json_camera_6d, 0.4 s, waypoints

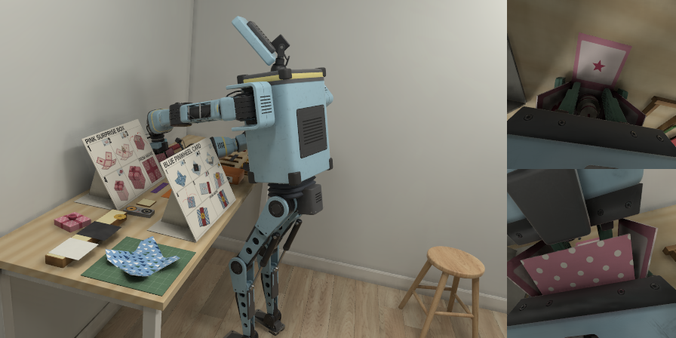R -472 -25 2135, -92 27 29, 22 -27 94, 92. L -467 -25 2134, 8 96 28, 22 -30 93, 41. Base. Camera 727, 11 -94 -32
{"right": {"position": [-0.472, -0.025, 2.135], "rotation": [-0.336, -0.922, -0.192, 0.217, -0.274, 0.937], "gripper": 0.092}, "left": {"position": [-0.467, -0.025, 2.134], "rotation": [-0.973, 0.011, 0.230, 0.217, -0.295, 0.931], "gripper": 0.041}, "base": [0.000, 0.000, 0.000]}

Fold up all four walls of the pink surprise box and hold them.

{"right": {"position": [-0.473, -0.025, 2.135], "rotation": [-0.337, -0.922, -0.193, 0.216, -0.275, 0.937], "gripper": 0.077}, "left": {"position": [-0.466, -0.022, 2.135], "rotation": [-0.972, 0.015, 0.233, 0.218, -0.296, 0.930], "gripper": 0.041}, "base": [0.000, 0.000, 0.000]}
